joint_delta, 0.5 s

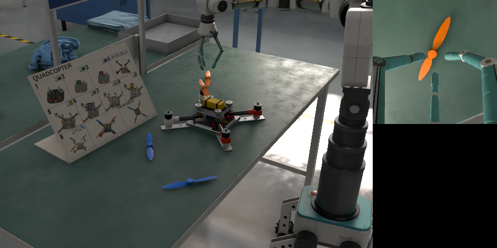R joints 86 40 -82 95 83 -93 42, 645 -197 67, 0 0 -100, 97 23 0, 42, tips 0 -28 200, 24 14 200, -24 13 200. Torso joints 298. Base. Camera 52 1594 817, 32 -81 -49, -93 -36 0

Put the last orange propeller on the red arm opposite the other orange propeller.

R458496487489465539499499t500500500i500501500m500500500 B500500500
